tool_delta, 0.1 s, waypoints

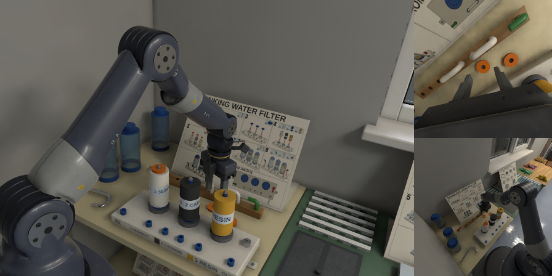R 62 619 864, -1 100 -1, 65 0 -76, 52. Base. Camera 686, 3 45 89, 100 -6 0

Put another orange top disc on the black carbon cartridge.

R499499532500501501500 B500501500
